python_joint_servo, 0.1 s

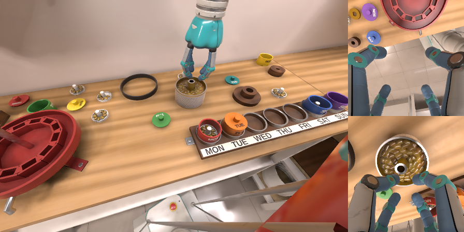R joints 78 64 -100 117 81 -57 -110, 383 -248 118, 1 7 -100, -100 -1 -1, 29, tips 0 -21 123, 22 0 123, 0 21 123, -21 0 123. L joints 104 82 -103 137 -81 68 -5, 314 277 267, 0 -1 -100, 25 -97 1, 76, tips 0 45 123, 45 0 123, 0 -45 123, -45 0 123. Torso joints 590. Base. Head -30 52. Camera 141 -37 317, 54 -31 -78, -50 -87 0
right.servo_j([1.368, 1.110, -1.737, 2.036, 1.414, -1.003, -1.925])
right.gripper.move(0.029)
right.move_thumb(0.000, -0.021, 0.123)
right.move_index(0.022, 0.000, 0.123)
right.move_middle(0.000, 0.021, 0.123)
right.move_ring(-0.021, 0.000, 0.123)
left.servo_j([1.809, 1.425, -1.804, 2.395, -1.414, 1.194, -0.081])
left.gripper.move(0.076)
left.move_thumb(0.000, 0.045, 0.123)
left.move_index(0.045, 0.000, 0.123)
left.move_middle(0.000, -0.045, 0.123)
left.move_ring(-0.045, 0.000, 0.123)
torso.move(0.590)
base.move(0.000, 0.000, 0.000)
head.move(-0.519, 0.902)

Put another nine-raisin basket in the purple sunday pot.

right.servo_j([1.364, 1.091, -1.723, 1.911, 1.433, -0.995, -1.862])
right.gripper.move(0.030)
right.move_thumb(0.000, -0.022, 0.123)
right.move_middle(0.000, 0.022, 0.123)
right.move_ring(-0.022, 0.000, 0.123)
left.servo_j([1.812, 1.428, -1.801, 2.396, -1.408, 1.198, -0.083])
left.move_index(0.044, 0.000, 0.123)
left.move_middle(0.000, -0.044, 0.123)
left.move_ring(-0.044, 0.000, 0.123)
torso.move(0.587)
